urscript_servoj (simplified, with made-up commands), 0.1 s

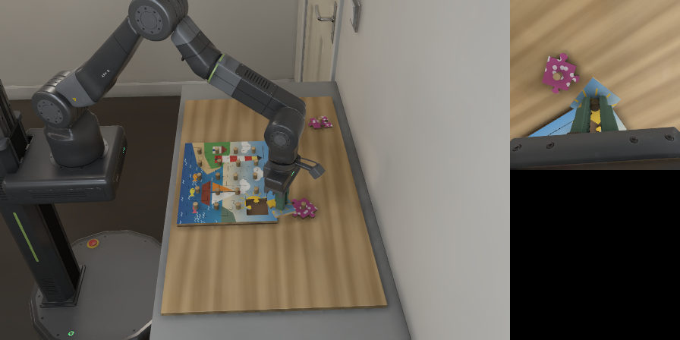R joints 20 55 62 0 63 9, 625 -274 84, 1 0 -100, -49 -87 0, 12. Torso joints 506. Base. Camera 522 -1129 975, 3 74 -67, 100 -5 -1
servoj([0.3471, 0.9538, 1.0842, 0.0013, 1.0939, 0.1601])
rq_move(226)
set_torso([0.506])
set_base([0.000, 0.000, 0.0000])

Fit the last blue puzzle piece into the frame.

servoj([0.3259, 0.8821, 1.2401, -0.0006, 1.0199, 0.3656])
rq_move(254)
